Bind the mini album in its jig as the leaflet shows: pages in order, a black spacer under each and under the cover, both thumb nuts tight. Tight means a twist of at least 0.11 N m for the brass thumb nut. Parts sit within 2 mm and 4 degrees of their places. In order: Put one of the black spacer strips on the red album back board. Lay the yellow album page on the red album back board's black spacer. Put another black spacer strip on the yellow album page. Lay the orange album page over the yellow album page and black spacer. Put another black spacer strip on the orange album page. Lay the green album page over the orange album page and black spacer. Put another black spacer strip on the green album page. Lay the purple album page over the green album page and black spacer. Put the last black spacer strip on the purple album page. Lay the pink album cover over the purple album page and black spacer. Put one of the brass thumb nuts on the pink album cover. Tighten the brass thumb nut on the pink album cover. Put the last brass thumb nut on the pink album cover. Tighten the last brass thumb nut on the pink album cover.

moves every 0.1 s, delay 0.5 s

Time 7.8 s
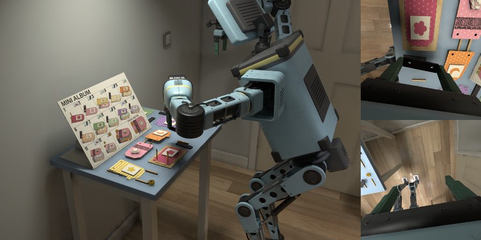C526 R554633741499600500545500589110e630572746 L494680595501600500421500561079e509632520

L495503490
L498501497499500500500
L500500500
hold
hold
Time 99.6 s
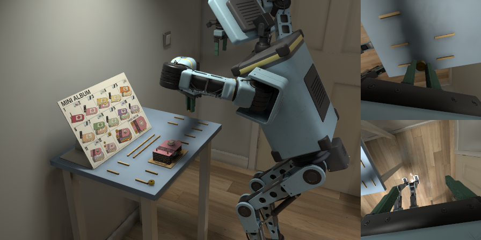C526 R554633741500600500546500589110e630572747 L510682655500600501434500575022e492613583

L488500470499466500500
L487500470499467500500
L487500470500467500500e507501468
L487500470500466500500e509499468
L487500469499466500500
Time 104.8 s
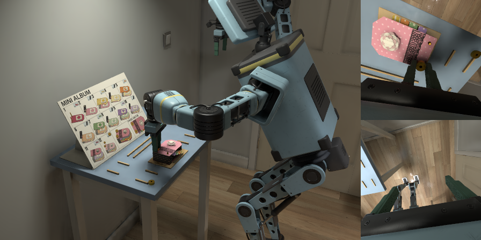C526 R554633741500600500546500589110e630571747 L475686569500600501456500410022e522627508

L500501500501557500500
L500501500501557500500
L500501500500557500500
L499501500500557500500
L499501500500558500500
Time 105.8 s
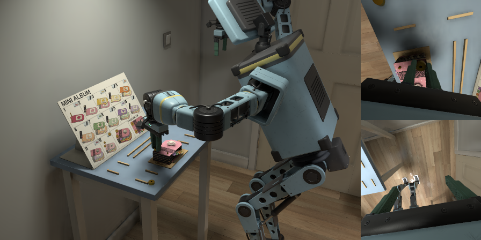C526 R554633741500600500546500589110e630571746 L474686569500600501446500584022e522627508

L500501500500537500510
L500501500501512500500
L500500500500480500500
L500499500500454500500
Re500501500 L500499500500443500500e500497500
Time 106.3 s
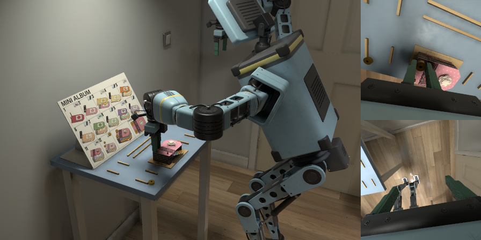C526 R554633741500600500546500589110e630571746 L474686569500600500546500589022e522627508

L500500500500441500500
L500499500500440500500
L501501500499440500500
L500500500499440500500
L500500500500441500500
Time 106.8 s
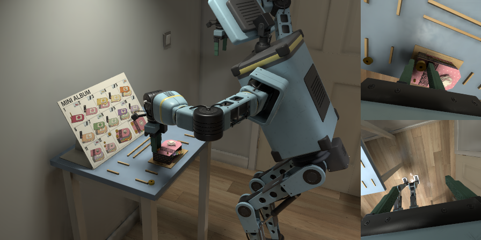C526 R554633741500600500546500589110e630571746 L474687569500600501526499596032e522628508

L500500500500441500500
L500500500500441500500e500498501
L500500500500440500500
L500500500500440500500
L500501500500440499500
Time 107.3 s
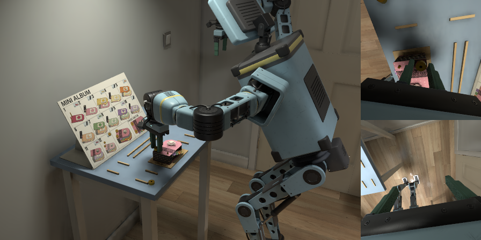C526 R554633741500600500546500589110e630571746 L474687569500600500426500567032e522627508

L500500500500441499500
L500499500499440500500
Re500500499 L500500500499440500500e500497500
Re500504501 L500500500500440500500
L500499500500441500500
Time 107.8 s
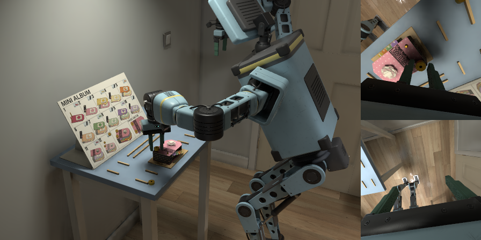C526 R554633741500600500546500589110e630571746 L474687569500600501406500465032e522627508

L500500500499441500500
L500500500499441500500e500498500
L500500500500440500500
L500500500500441500500
L500501500500441500500
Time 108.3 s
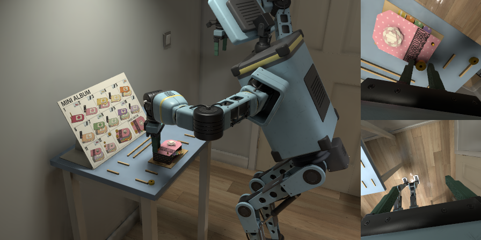C526 R554633741500600500546500589110e630571746 L474687569500600501490501401032e522627508

L500500500500441500500
Re500500499 L500500500500440500500e500497500
L500500500499444500500
L499499500499465500500
L500500500500487500500
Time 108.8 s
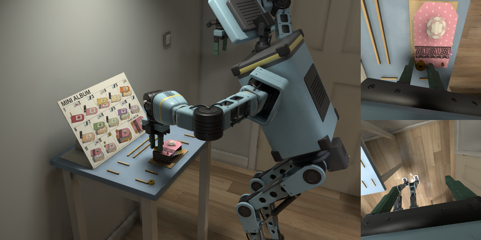C526 R554633741500600500546500589110e630571747 L474687569500600500584500445032e522627508

L500500500
hold
L500500500500505500481
L500500500500525500500
L500501500500546500500
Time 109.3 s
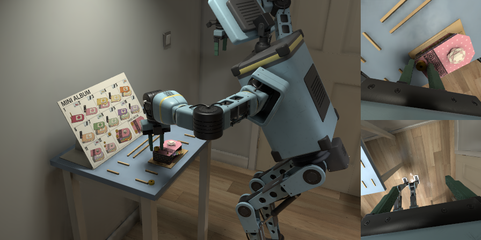C526 R554633741500600500546500589110e630571746 L474687569501600500596499528032e521627508

L500501500500557500500
L500501500500558500500
L500501500501559500500
Re500501500 L500501500501559500500e501498500
L500501500501559500500
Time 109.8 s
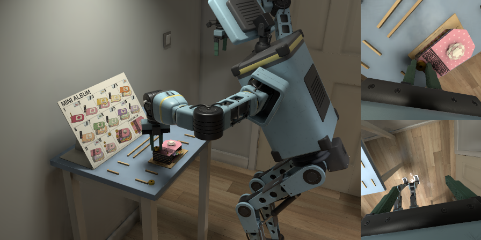C526 R554633741500600500546500589110e630571746 L474687569500600501600500504022e522627508

L500501500500559500500
L500501500500560500500
L500501500501559500500
L500501500501559500500
L500501500500559500500
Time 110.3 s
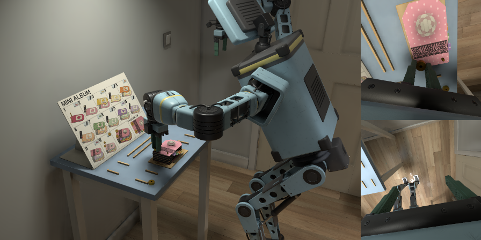C526 R554633741500600500546500589110e630571746 L474687569500600501551500414022e522627508

L500501500500559500500e499498500
L500501500501559499500
L500501500501560499500
L500501500500559500500
L500501500500559500500
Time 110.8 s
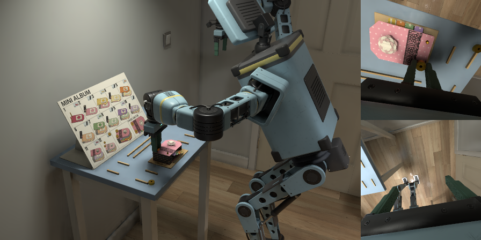C526 R554633741500600500546500589110e630571746 L474687569500600500446500416022e522627508

L500501500501559499500
Re500500499 L500501499501559499500e500497500
L500501499500559500500
L500501500500559500500
L500501500500559500500
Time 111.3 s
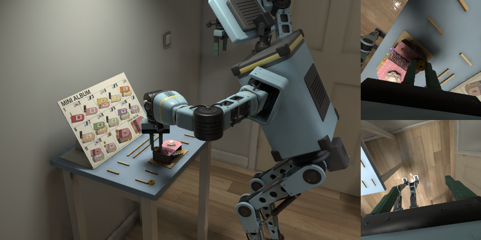C526 R554633741500600500546500589110e630571746 L474687569500600500400500508022e522627508

L500501500500559500500
L500501500500560500500
L500501500500560500500
L500501500500555500515
Re500500499 L500501500500537499510e500497500
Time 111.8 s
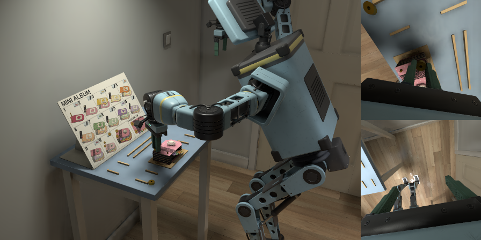C526 R554633741500600500546500589110e630571746 L474687569500600501461500592022e522627508

L500500500500513499500
L499498500500481500500
L500500500500454500500
L500500500500442501500
L500500500500441500500
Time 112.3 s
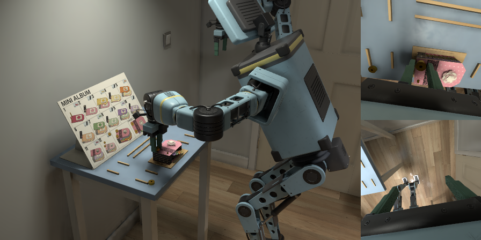C526 R554633741500600500545500589110e630571746 L475687569500600500560500580035e522628508

L500500500500440500500
Re500501500 L500500500499440500500e499497501
L500500500499440500500
L500499500500440500500
L500500499500441500500
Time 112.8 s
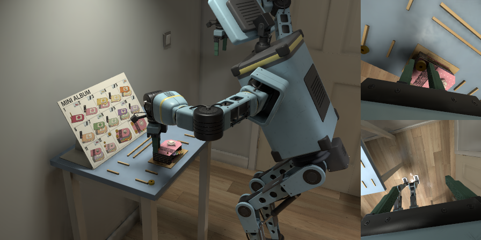C526 R554633741500600500546500589110e630571746 L474687569500600501505499600032e522627508

L500500500499441500500
L500500500499441500500
L500501500500441500500e500498500
Re500502502 L500500500500440500500
L500500500500440500500
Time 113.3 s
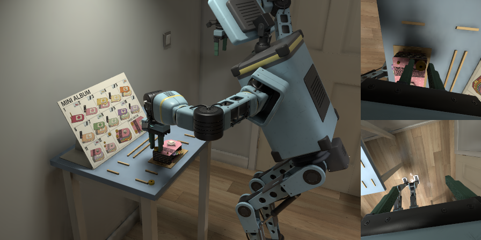C526 R554633741500600500546500589110e630571746 L474687569500600501413499549032e522627508

Re499503501 L500500500500440500500e500498500
L500499500500441500500
L500499500500441500500
L500501500500440499500
L500501500500441500500
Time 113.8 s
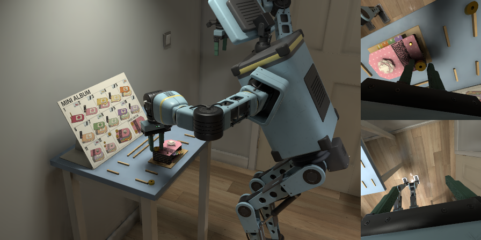C526 R554634741500600500546500589110e630571746 L474687569500600500417500445032e522627508

L500500500499441500500
L500500500499440500500
L500500500500441500500
L500500500500440500500e500498499
L500500500500440500500
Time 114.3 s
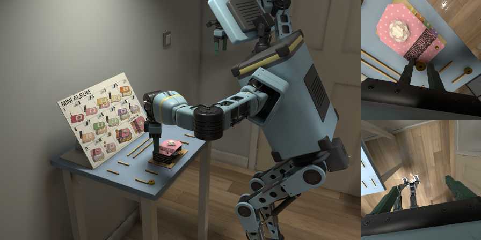C526 R554633741500600500546500589110e630572747 L474687569500600501511501401032e522627508

L500500500500441500500
L500500500499445500500
L500500500499464500500
hold
hold
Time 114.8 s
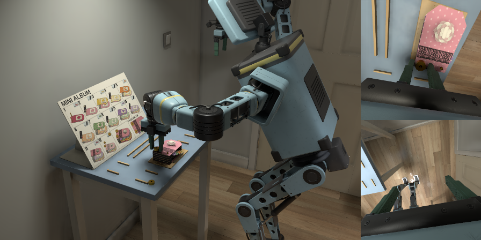C526 R554633741500600500545500589110e630571747 L474687569500600501594500465032e522627508

hold
L500500500501524500481
L500500500501549500500
L500500500500559500500
L500500500500559500500
